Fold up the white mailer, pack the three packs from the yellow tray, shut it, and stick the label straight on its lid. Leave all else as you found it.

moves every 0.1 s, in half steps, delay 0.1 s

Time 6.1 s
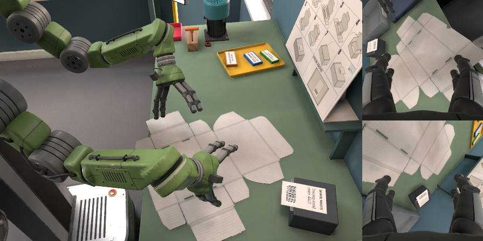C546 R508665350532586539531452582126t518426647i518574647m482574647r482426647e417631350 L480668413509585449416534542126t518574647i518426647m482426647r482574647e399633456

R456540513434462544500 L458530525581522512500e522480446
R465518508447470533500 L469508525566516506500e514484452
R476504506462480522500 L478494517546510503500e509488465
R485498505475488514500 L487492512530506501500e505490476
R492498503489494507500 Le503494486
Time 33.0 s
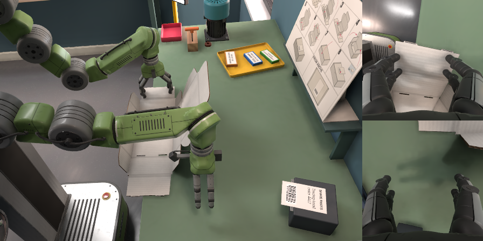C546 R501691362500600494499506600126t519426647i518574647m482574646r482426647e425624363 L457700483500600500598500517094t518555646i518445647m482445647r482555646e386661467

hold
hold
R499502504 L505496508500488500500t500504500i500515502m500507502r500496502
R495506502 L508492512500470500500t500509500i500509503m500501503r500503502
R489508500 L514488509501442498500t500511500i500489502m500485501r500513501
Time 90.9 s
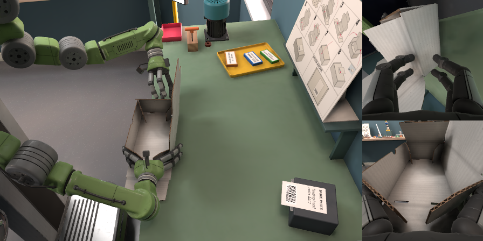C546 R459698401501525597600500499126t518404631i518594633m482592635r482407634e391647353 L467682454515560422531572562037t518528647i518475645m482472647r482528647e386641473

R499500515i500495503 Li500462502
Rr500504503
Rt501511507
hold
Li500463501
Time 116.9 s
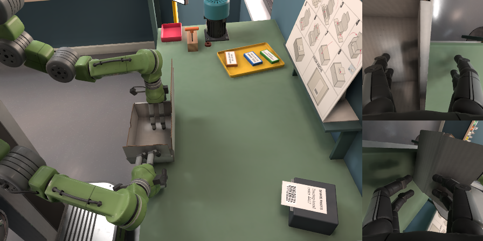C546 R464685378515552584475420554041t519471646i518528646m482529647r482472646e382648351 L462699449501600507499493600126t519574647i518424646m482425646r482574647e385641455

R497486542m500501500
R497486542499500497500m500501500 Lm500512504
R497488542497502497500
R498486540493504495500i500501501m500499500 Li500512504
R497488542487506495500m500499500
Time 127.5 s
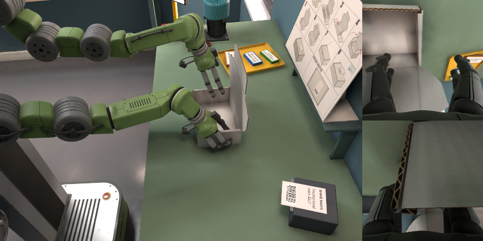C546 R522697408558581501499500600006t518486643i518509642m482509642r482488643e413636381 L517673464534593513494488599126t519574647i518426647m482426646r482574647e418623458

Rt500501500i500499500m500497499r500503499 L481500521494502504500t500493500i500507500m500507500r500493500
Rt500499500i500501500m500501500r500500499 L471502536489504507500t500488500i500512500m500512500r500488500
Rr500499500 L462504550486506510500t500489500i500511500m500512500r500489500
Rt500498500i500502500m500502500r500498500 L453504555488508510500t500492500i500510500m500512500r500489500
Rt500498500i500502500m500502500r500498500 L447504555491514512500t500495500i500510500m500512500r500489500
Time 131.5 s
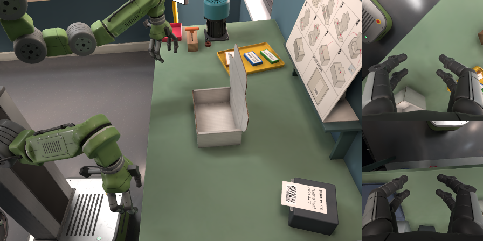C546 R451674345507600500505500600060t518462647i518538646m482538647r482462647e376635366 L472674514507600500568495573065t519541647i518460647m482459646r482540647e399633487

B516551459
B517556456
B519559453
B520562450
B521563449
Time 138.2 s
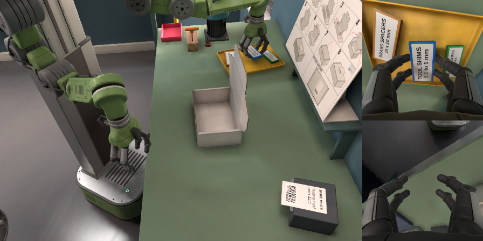C546 R450674376506600496548500588060t518462647i518538646m482538647r482462647e391635427 L566688532500600500595500532044t519530646i518469646m482471646r482531646e488627530

L498474499
hold
hold
L484486492
L468470483500498500500
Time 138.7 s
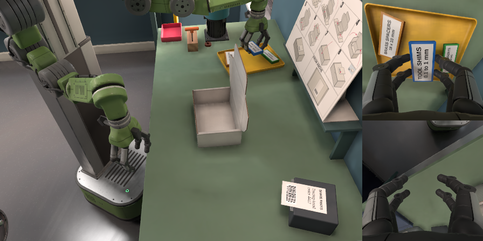C546 R450674376506600496548500588060t518462647i518538646m482538647r482462647e391635427 L565684531500600500595500532044t519530646i518469646m482471646r482531646e488626529

L444458468500490500500
L422456453501480498500
L401468441499462497500
L388480434498446495500
L383490432498438495500
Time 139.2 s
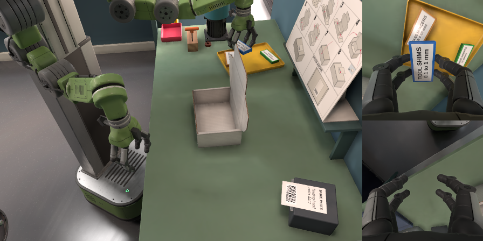C546 R450674376506600496548500588060t518462647i518538646m482538647r482462647e391635427 L545676519504600500583497555044t519530646i518469646m482471646r482531646e467631524

L384494428497436497500e393516483
L393496421496440499500
L402498414496444500500e423508488
L415500403496450500500e448510485
L428500391497456503500e471508480
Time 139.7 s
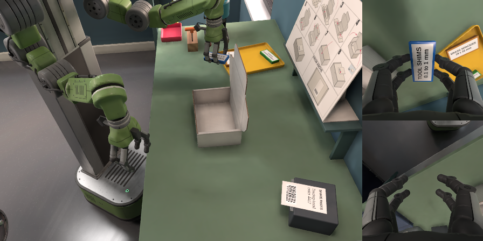C546 R450674376506600496548500588060t518462647i518538646m482538647r482462647e391635427 L518675497508600501544496590044t519530646i518469646m482471646r482531646e443634521

L455500382496462505500e504496467
L481502375495464507500e530484454
L498502369497466507500
L505502367498466506500
L507502368496468505500
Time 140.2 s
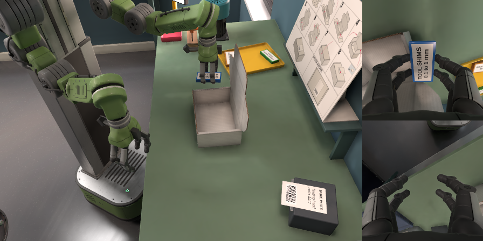C546 R450674376506600496548500588060t518462647i518538646m482538647r482462647e391635427 L513676464503600502513498599044t519530646i518469646m482471646r482531646e451630508

L508504371496470505500
L510516384497478503500
L511530404497484501500
L509548437
L506562466
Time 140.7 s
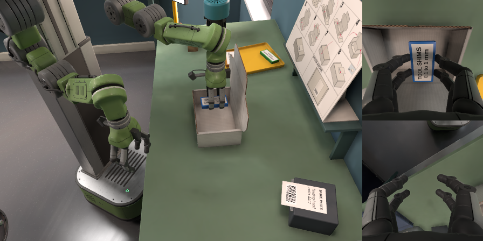C546 R450674376506600496548500588060t518462647i518538646m482538647r482462647e391635427 L516682437499600502495498600044t519530646i518469646m482471646r482531646e461625490

L503570486496500499500
L501568498
L499556502
L499542502
L500524500
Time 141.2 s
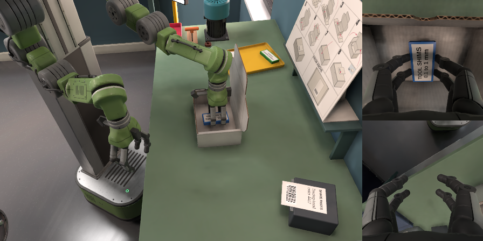C546 R450674376506600496548500588060t518462647i518538646m482538647r482462647e391635427 L517698435500600500495500600044t519530646i518469646m482471646r482531646e462631489

L499512502
L499504502
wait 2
Lt500493498i500511498m500510498r500490498
Lt500498499i500504499m500504499r500496499
Lt500501500i500499500m500499500r500501500
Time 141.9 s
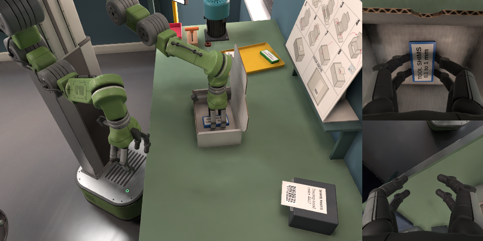C546 R450674376506600497548500588060t518462647i518538646m482538647r482462647e391635427 L517700435500600500495500600047t519531646i518468646m482470646r482533646e462632489

Lt500501500r500501500
Lt500501500i500498500m500498500r500501500
Lt500502500i500498500m500498500r500502500
Lt500506500i500494500m500493500r500506500
Lt500509500i500488500m500488500r500511500
Li500488500m500487500r500511500
Li500490500m500489500r500509500
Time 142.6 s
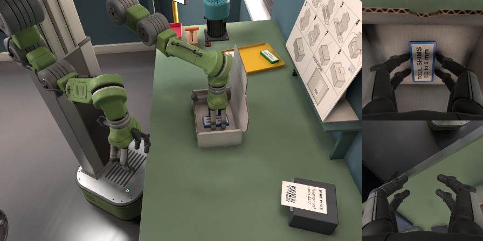C546 R450674376506600497548500588060t518462647i518538646m482538647r482462647e391635427 L517700435500600500495500600063t519539646i518460646m482461646r482540646e462632489

Li500493500m500493500r500503500
Li500499500r500499500
L497498501i500502500
L497496501i500504500m500500501r500498500
L499490502i500504500m500504500r500498500
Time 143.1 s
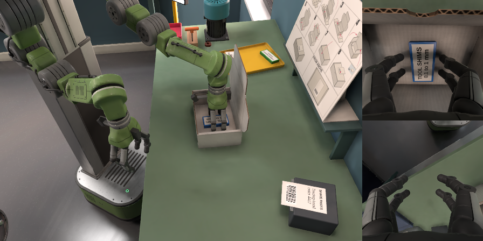C546 R450674376506600497548500588060t518462647i518538646m482538647r482462647e391635427 L517700435500600500495500600070t519541646i518455646m482452646r482544646e462632489

L499472502m500505500r500498500
L499450504
L496428505
L496414509
L492418533500502500500m500501500
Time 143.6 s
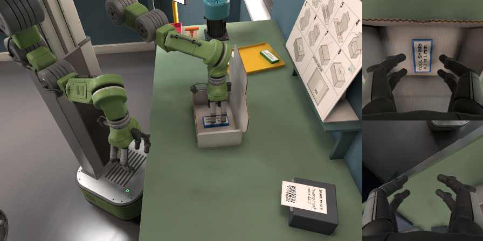C546 R450674376506600497548500588060t518462647i518538646m482538647r482462647e391635427 L516686436500600500495500600068t519541646i518457646m482457646r482542646e461626490

L487434563500508500500
L486458599503518499500
L487476625503528497500e460524572
Re503500499 L486490638503536497500e454536577
L488496639504542495500
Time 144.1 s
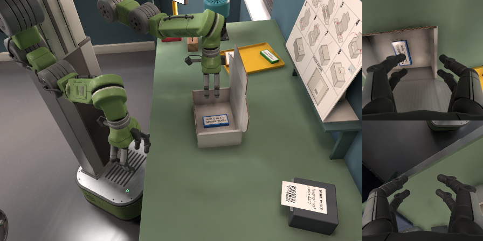C546 R450674376506600497548500588060t518462647i518538646m482538647r482462647e391635427 L513675461503600500514500599068t519541646i518457646m482457646r482542646e451630507

L492498638504544495500
L499500637503546497500
L518506633504554500500
L538512626504562501500
L558514623504568501500
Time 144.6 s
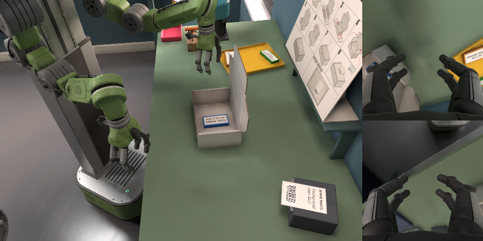C546 R450674376506600497548500588060t518462647i518538646m482538647r482462647e391635427 L516676495506600499558498582068t519541646i518457646m482457646r482542646e443636520

L570516621506572502500
L572516621505574504500
L572516619505576504500
L571514617504574501500
L566514613504570501500
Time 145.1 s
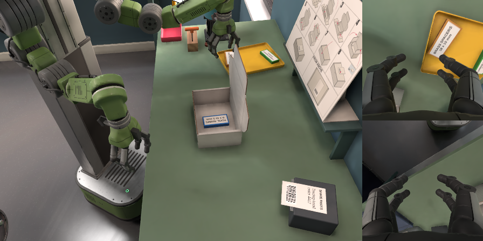C546 R450674376506600497548500588060t518462647i518538646m482538647r482462647e391635427 L535680526501600499596500529068t519542646i518457646m482458646r482542646e460639527

L551510590504556501500
L535506560503538499500
L517502530501520498500
hold
L497498501
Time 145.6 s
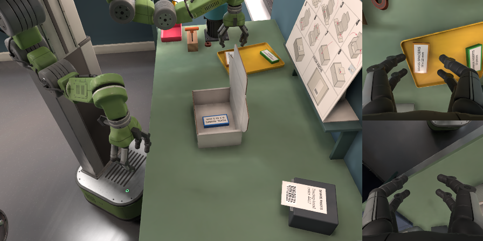C546 R450674376506600496548500588060t518462647i518538646m482538647r482462647e391635427 L543682540500600499600500499068t519541646i518457646m482458646r482542646e469639533

hold
L497500501
L499512502
L500528500e494506498
L498548499
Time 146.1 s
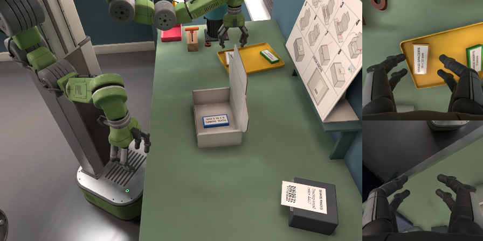C546 R450674376506600496548500588060t518462647i518538646m482538647r482462647e391635427 L543685540500600500600500499068t519542646i518457646m482458646r482542646e469640532

L498560499500502500500
L497556501
L500542500
L502530501
L504520500
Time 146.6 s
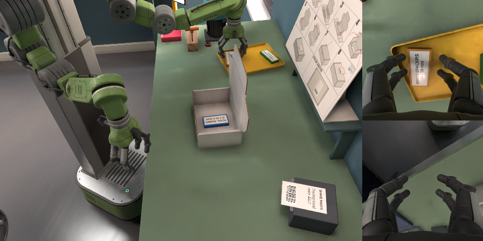C546 R450674376506600496548500588060t518462647i518538646m482538647r482462647e391635427 L544698540499600499600501498068t519541646i518457646m482458646r482542646e468645532

L504510500
L504504500
hold
L500500500
hold
Lm500501500
Li500501501r500500501
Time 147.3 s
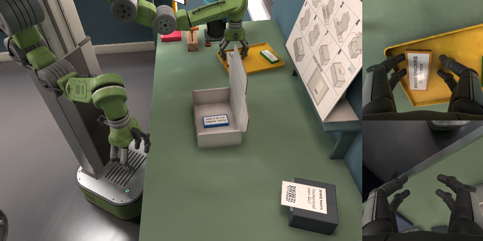C546 R450674376506600496548500588060t518462647i518538646m482538647r482462647e391635427 L545700540500600500600500498068t519542646i518457646m482457646r482542646e469645532

Lt500495500i500505500m500505500r500495500
Lt500489500i500511500m500511500r500489500
Lt500488500i500512500m500507500r500488500
Lt500498500i500508500m500501500r500493500
Lt500501500i500502500m500503500r500498500
Lt500496499i500507499m500509499r500495499
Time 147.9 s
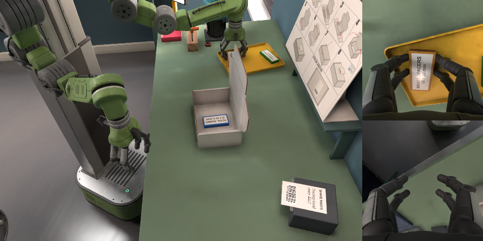C546 R450674376506600496548500588060t518462647i518538646m482538647r482462647e391635427 L545700540500600500600500498051t519533647i518466647m482464647r482532646e469645532

Lt500492498i500512497m500514497r500489497
hold
Lt500488498i500515497m500516497r500486497
hold
Lt500489498
L498496499
L498490499
L497478501
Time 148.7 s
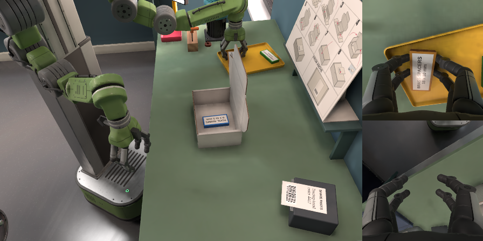C546 R450674376506600496548500588060t518462647i518538646m482538647r482462647e391635427 L545700540500600500600500498046t519531646i518468646m482467646r482530646e469645532

L497462501
L497444501
L498436499
L498446499
L498464499
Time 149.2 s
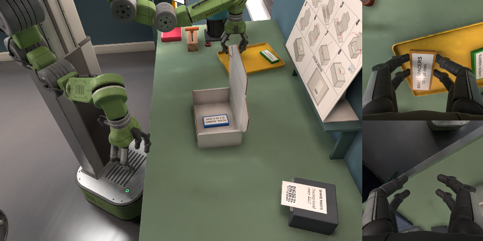C546 R450674376506600496548500588060t518462647i518538646m482538647r482462647e391635427 L545688540500600500600500498046t519531646i518468646m482467646r482530646e470640532

L498482499
hold
hold
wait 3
L496496499
hold
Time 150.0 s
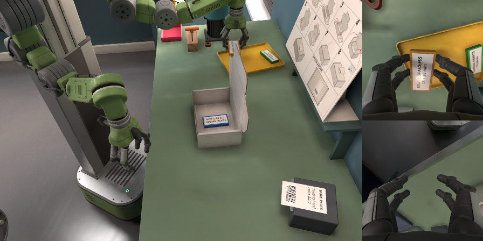C546 R450674376506600496548500588060t518462647i518538646m482538647r482462647e391635427 L545685540500600500600500498046t519531646i518468646m482467646r482530646e470639532

L498496499
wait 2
L485486488
L471474474500498500500
L452460452501492498500
L436456433501480498500
